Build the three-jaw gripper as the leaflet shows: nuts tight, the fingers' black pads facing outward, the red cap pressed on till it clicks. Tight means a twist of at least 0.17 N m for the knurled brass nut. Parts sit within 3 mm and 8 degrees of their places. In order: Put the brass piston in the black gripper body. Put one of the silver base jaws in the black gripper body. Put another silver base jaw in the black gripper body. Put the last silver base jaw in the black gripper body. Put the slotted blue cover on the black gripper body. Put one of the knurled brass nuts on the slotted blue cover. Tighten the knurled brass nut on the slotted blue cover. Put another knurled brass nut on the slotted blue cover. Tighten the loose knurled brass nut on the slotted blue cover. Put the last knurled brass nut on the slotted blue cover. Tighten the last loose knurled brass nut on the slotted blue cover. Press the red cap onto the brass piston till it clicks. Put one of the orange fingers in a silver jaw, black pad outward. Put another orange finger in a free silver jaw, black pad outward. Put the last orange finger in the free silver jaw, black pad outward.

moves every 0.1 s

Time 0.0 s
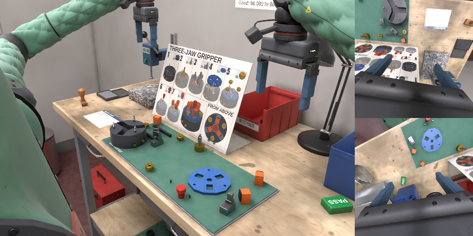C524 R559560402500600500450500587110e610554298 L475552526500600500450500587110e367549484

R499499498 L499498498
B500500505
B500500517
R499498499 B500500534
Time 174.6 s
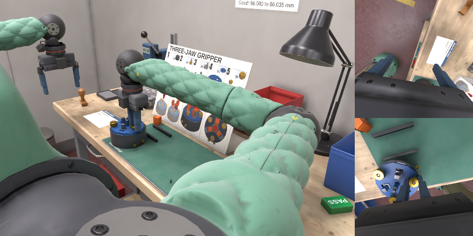C524 R468611470500600500560500420022e563574389 L399589506500600501575499566105e294547435

R501498499500508500500
R501498499500508500500
R500498498500498500500
hold
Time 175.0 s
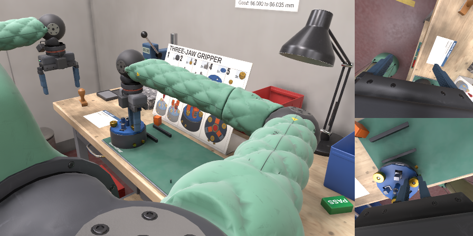C524 R468611470500600499555500416022e563574389 L399589506500600501575499566105e294547435

hold
hold
hold
R500498498500499500514
R500498498500499500509
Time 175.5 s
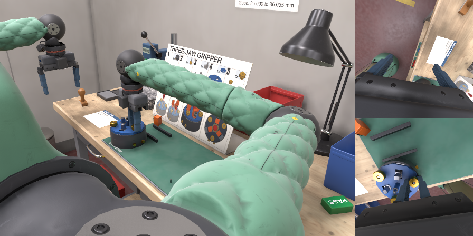C524 R468611470500600499557500418032e563574389 L399589506500600501575499566105e294547435

hold
hold
hold
hold
R500493499
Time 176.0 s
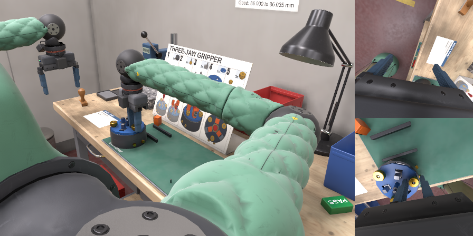C524 R468611470500600499557499418031e563574389 L399589506500600501575499566105e294547435

R500484499e497488504
R503474494e503472503
R508469485e511470498
R515475472500499500508e520482490
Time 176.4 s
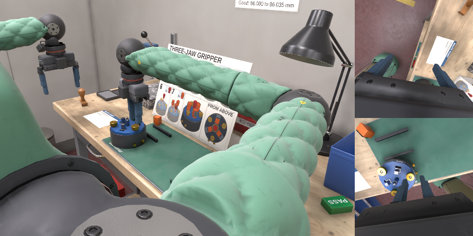C524 R470601467500600500557500418031e567564389 L399589506500600500575499566105e294547435

R522490461
R526502455500499500500
R527507453500499500500
R527509452500498500500
